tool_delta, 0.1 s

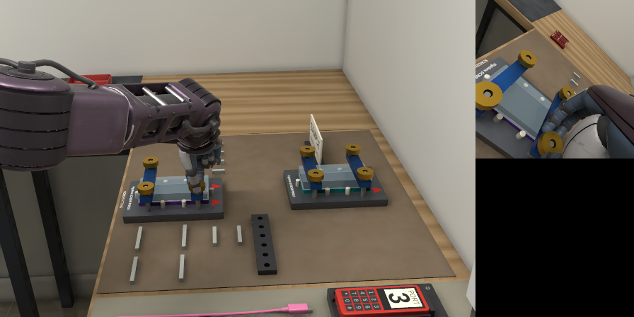R -81 472 785, 0 100 0, 0 0 100, 17, tips 7 24 104, 21 52 105, 4 57 105, -8 34 48, -18 34 43. Base. Camera 537, -1 48 88, 100 2 0

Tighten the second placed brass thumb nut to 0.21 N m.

R498500499500500501487t500502499i499499499m502499500r500500500l500500500 B500500500
